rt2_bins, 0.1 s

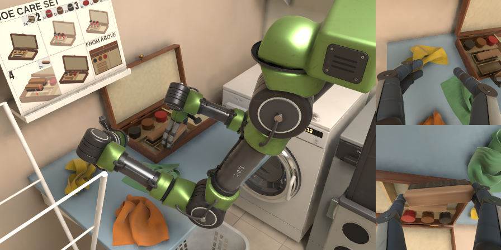R 586 4 975, 22 5 -97, -21 98 0, 126, tips 0 -74 146, 12 72 147, -12 71 147. L 640 278 1053, 69 -28 -67, -35 -94 3, 59, tips 0 39 146, 12 -38 146, -12 -37 146. Base. Camera -179 808 1815, 53 -61 -59, -75 -66 -1

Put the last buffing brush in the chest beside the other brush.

0 134 126 126 128 128 118 26 128 128 128 128 128 128 128 128 128 128 128 128 128 128 128 136 128 128 128 128 128 128 128 128 128 128 128 128
